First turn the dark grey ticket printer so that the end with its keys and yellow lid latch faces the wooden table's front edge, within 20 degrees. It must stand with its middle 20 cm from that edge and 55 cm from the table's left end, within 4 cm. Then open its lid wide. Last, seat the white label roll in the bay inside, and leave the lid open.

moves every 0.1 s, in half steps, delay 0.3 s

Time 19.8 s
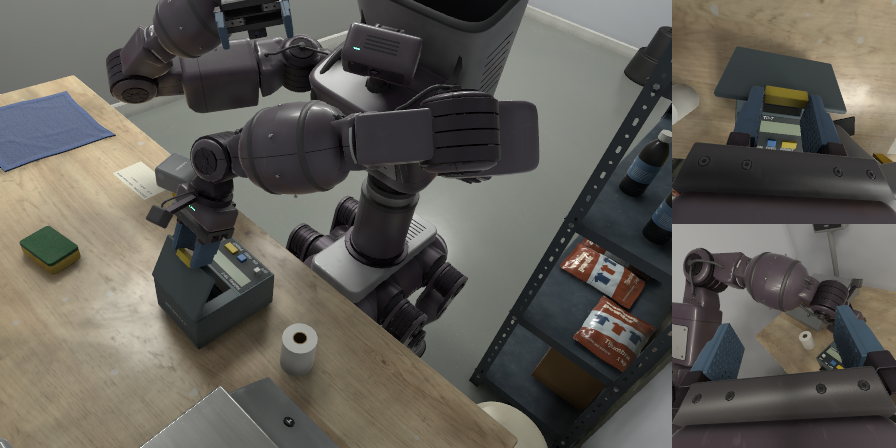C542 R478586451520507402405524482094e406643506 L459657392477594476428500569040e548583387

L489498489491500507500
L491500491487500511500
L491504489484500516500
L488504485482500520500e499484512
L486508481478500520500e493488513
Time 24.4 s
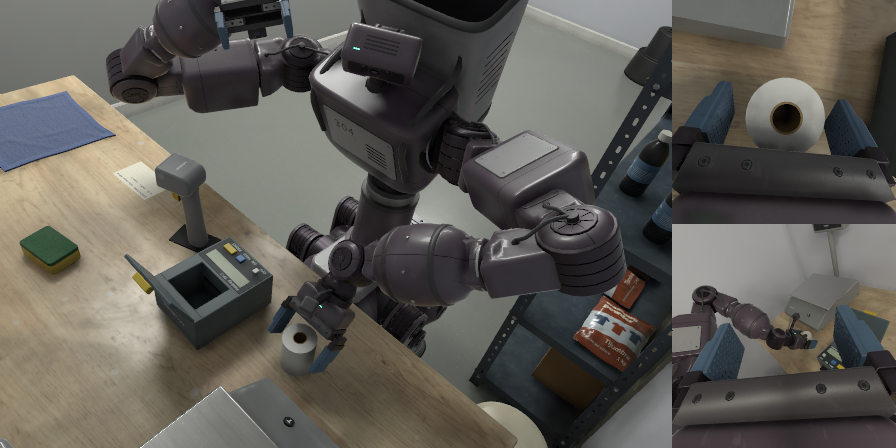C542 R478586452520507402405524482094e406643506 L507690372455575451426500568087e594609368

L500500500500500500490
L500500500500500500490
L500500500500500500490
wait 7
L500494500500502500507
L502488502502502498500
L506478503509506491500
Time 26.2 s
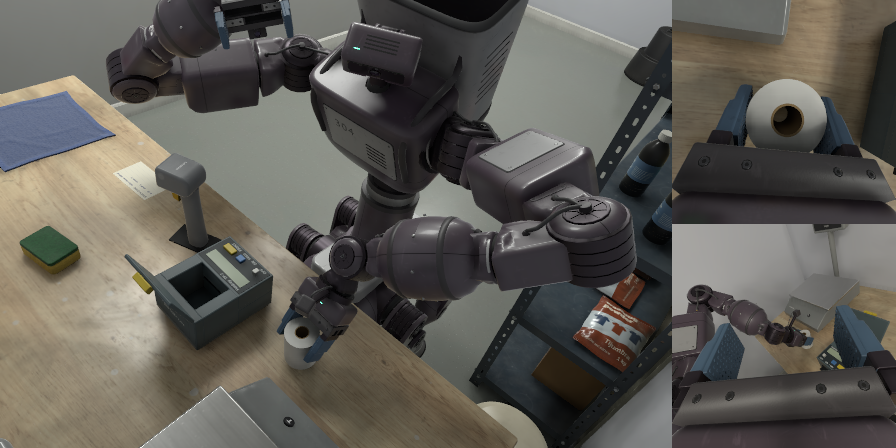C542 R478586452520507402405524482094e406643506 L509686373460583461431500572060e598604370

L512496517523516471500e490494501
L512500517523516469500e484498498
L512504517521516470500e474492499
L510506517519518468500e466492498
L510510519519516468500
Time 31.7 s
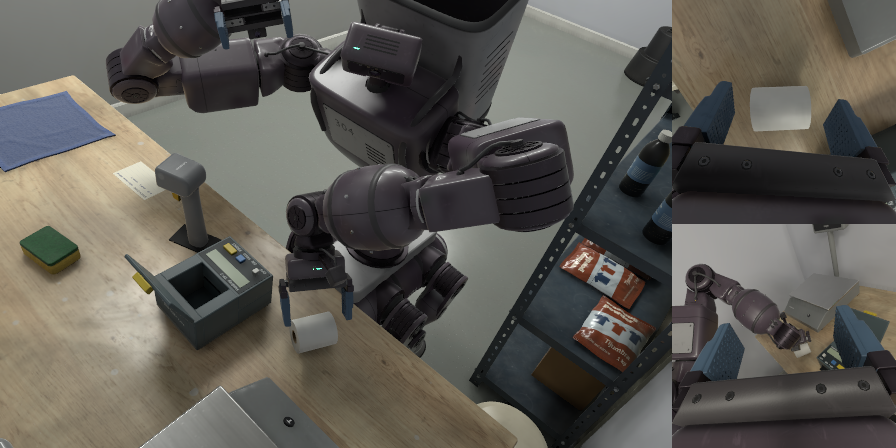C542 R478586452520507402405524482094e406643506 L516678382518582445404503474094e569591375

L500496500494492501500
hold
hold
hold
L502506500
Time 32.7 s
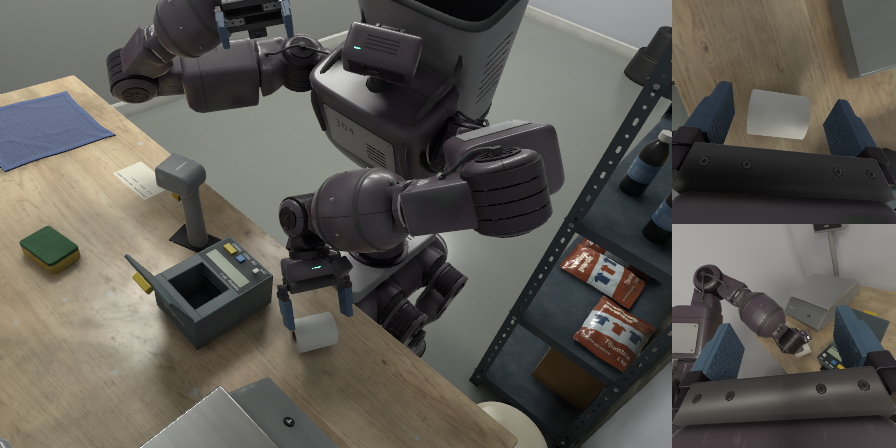C542 R478586451520507402405524482094e406643506 L516680382524577440408500462094e565594374

L500506500
hold
hold
L500500500500500500460
L500500500500500500460
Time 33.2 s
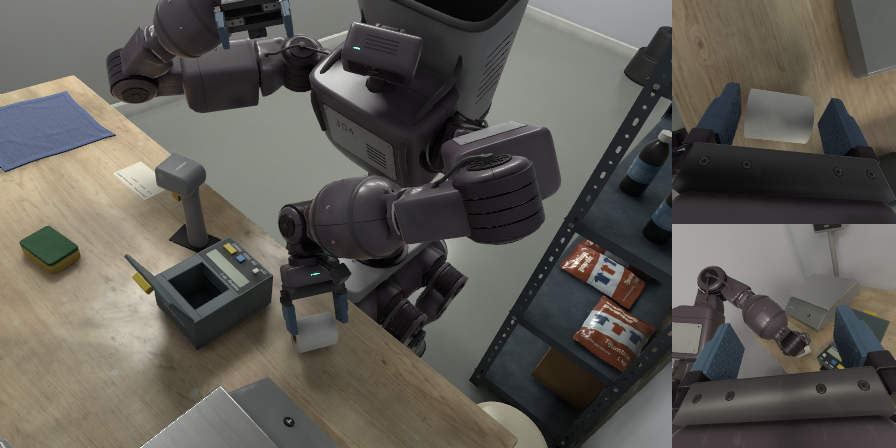C542 R478586451520507402405524482094e406643506 L516683382524577440408500462081e564596374

L500500500500500500490
L500500500500500500490
L500500500500500500490
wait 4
L500492500
L498480500
L492462501500506500500
L484450504500514500500
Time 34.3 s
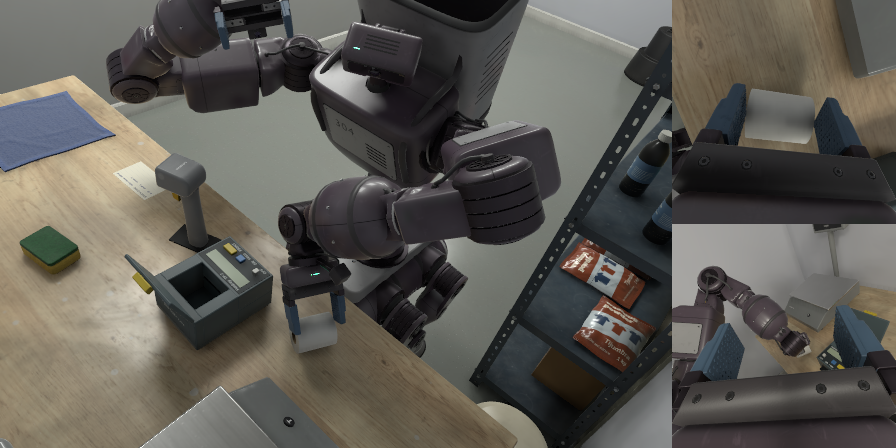C542 R478586451520507402405524482094e406643506 L516683381524577440408500462071e564596374

L474442505500524500500e518466514
L466440506500532500500e514464519
L460440506500538500500
L456440507500540500500
L456442507500540500500
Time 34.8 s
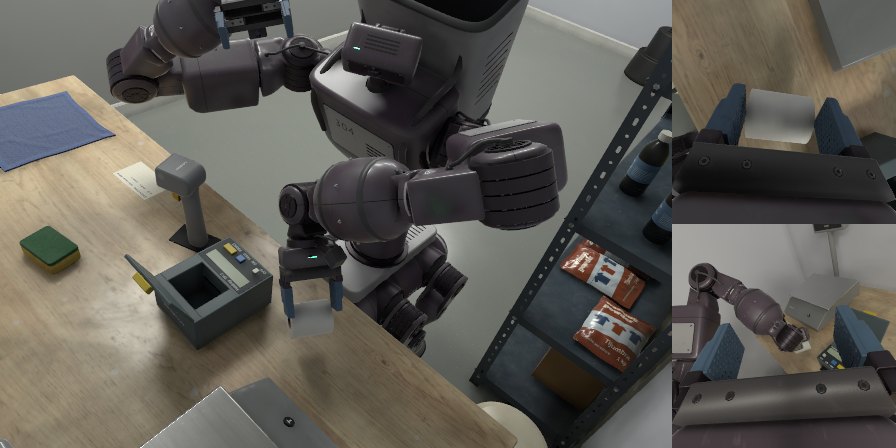C542 R477586452520507402405524482094e406643506 L510669382513577437402500480071e568589376

L455444509500540500500
L447452512500540500500
L441464512500540500500e495486511
L429482516500542500500e477492509
L419494517500542502500e466500506
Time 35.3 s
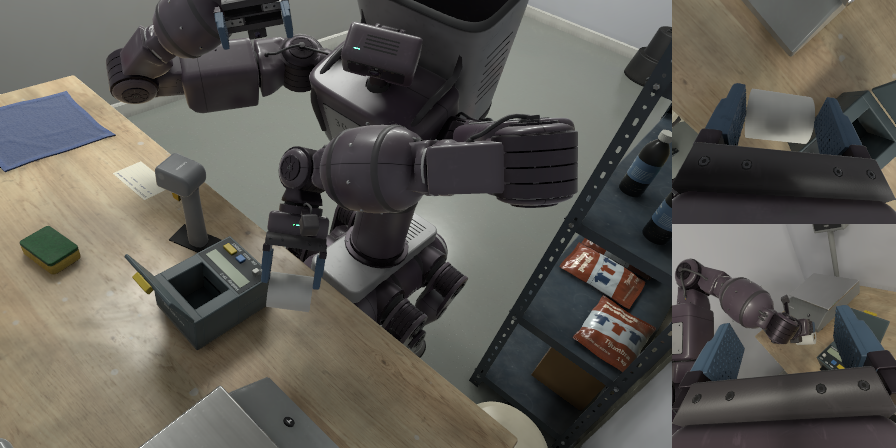C542 R478586452520507402405524482094e406643506 L500656384493577436401500511071e572584379

L414504519500542502500e456506507
L414508521500540502500
L412510522500540500500
L416514521500538500500
L422514518500532500500e452516505
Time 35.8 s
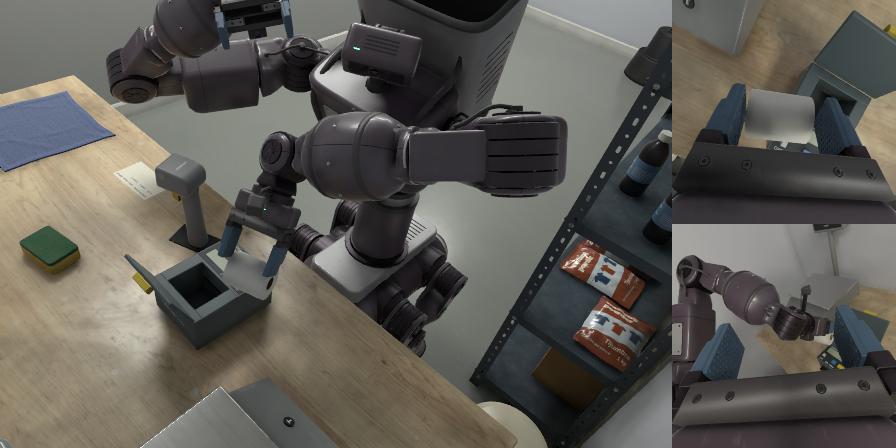C542 R478586451520507402405524482094e406643506 L479655388470576443411500546071e564584381

L435516517500526502500e460514504
L453510513500518502500e470510505
L471510507502510500500e480510502
L486502503502504500500e490502503
hold
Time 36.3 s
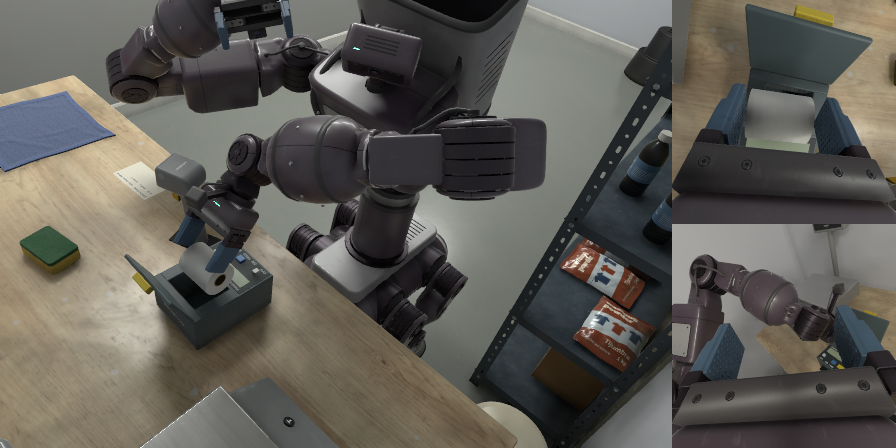C542 R477586451520507402405524482094e406643506 L461658392457576452426500567071e553588381

hold
hold
hold
hold
L498508500
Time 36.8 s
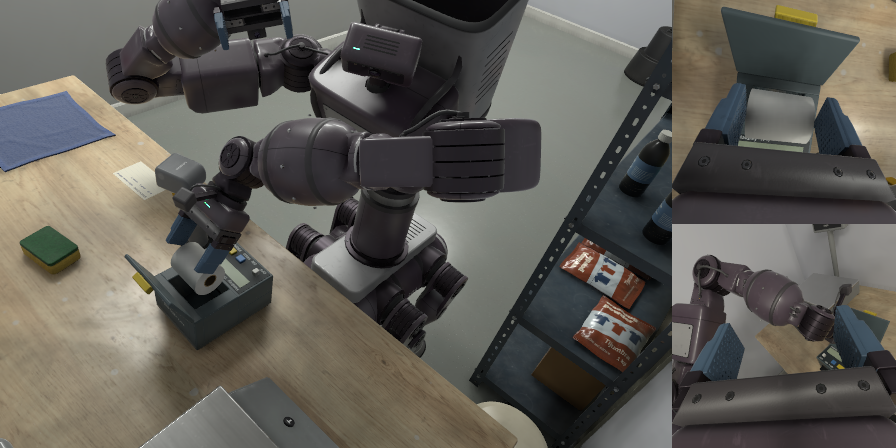C542 R478586452520507402405524482094e406643506 L460658393456577454427500569071e551588382

L498516498
L500526500
L500534500
L500542502
L500544500
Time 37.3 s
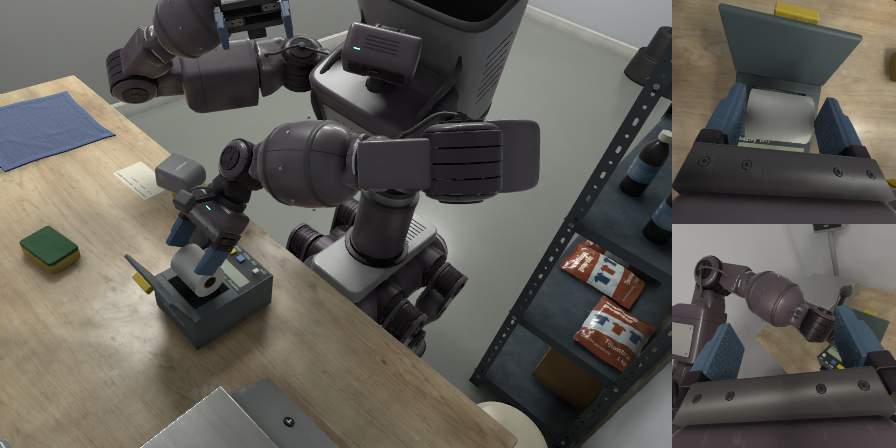C542 R478586452520507402405524482094e406643506 L460662393456577453427500569071e550590381

L500544500e482520498
L500540500e486516498
L500530502e490514497
L502520502e494512497
L500508500e496504500
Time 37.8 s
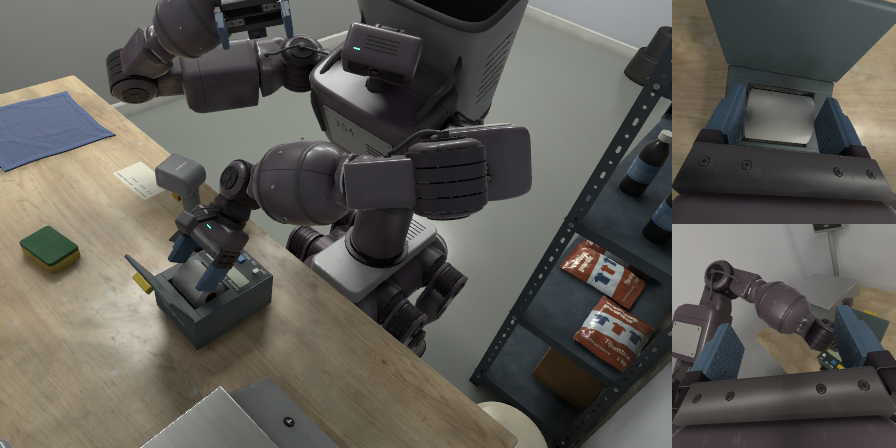C542 R478586451520507402405524482094e406643506 L459672392456577453427500569071e546595380

hold
hold
hold
hold
hold
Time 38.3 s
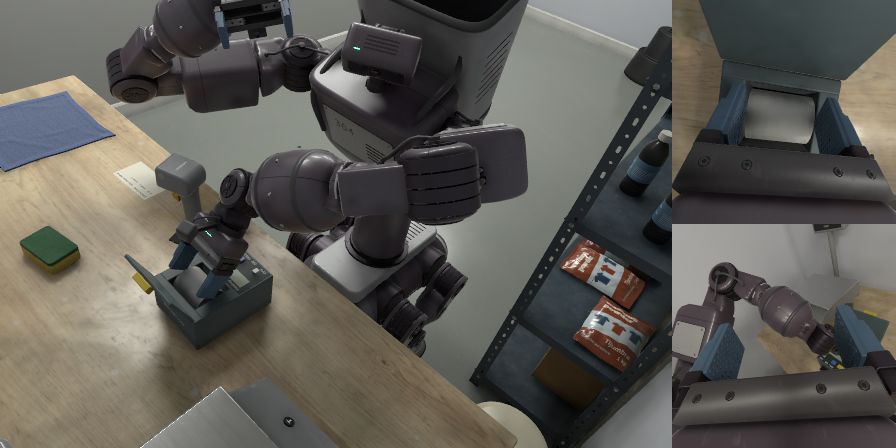C542 R478586452520507402405524482094e406643506 L459675393456577453427500569071e545597380

L502500502500500500513
hold
L500500500
hold
hold
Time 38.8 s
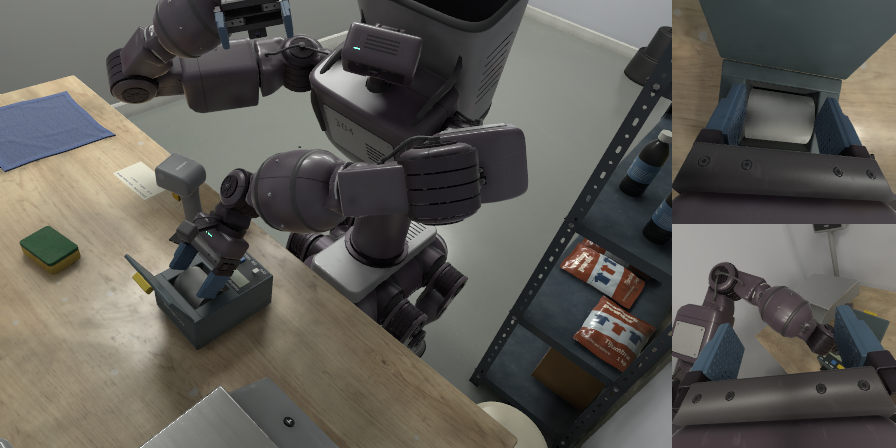C542 R478586452520507402405524482094e406643506 L459675393456577453427500569071e545597379

hold
L502494502500500500510
L505484506
L513466511500504500500
L526450519500508500500
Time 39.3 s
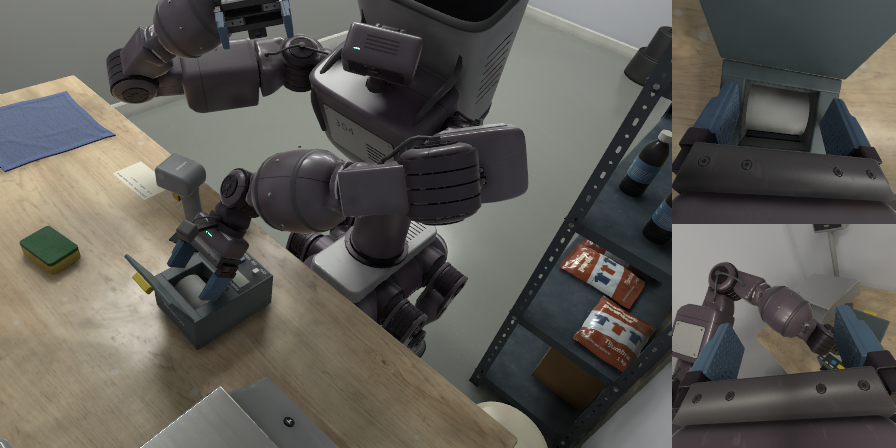C542 R477586451520507402405524482094e406643506 L459675393456577453427500569094e546596380

L539436526500512500500e551458503
L552432533502520498500e569450503
L558436536502524496500
L560444534504526496500
L549454527502522498500
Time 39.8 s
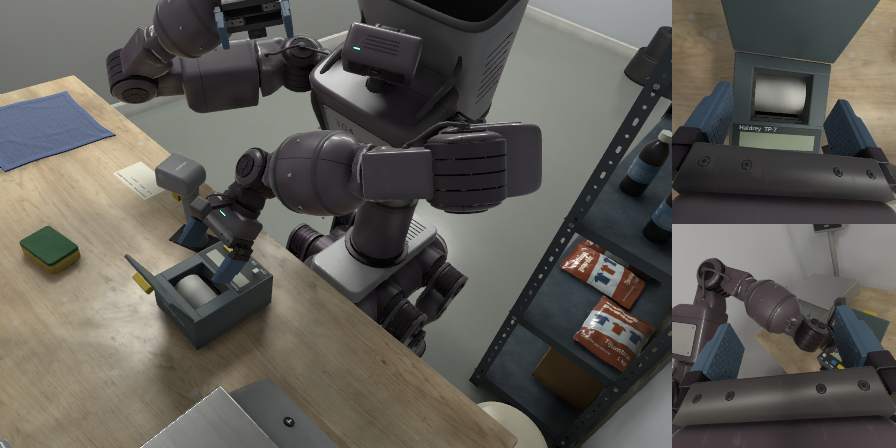C542 R477586452520507402405524482094e406643506 L467662398452577458434500575094e556588380

L534466520502516498500
L519482512502510498500
hold
hold
hold
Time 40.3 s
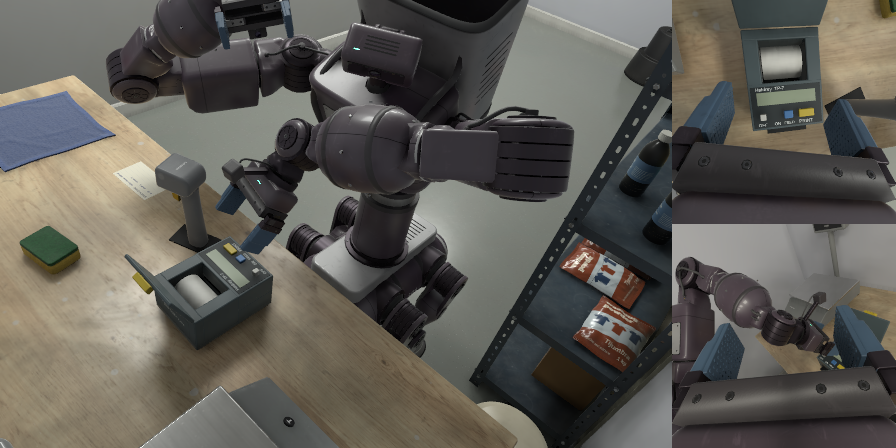C542 R478586452520507402405524482094e406643506 L478651405448579467447500585094e571583379

hold
hold
L500500500
hold
hold
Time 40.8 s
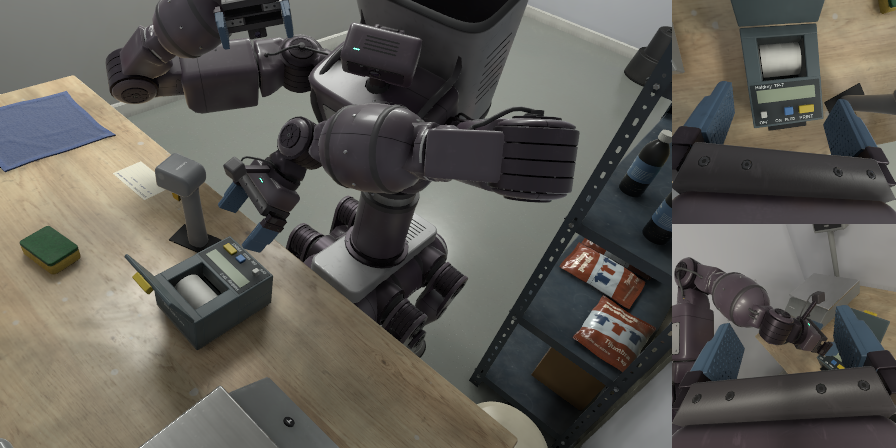C542 R478586451520507402405524482094e406643506 L478651405448579468448500585094e571584379

hold
hold
hold
hold
hold
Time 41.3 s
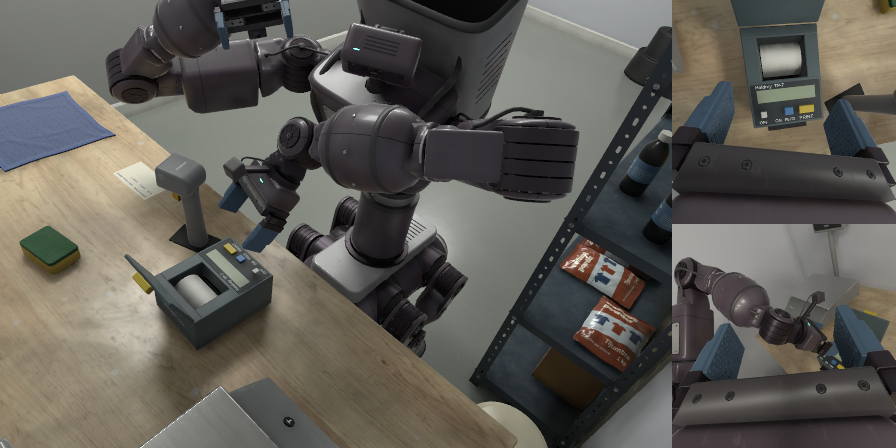C542 R478586452520507402405524482094e406643506 L478651405448579468448500585094e571584379

done
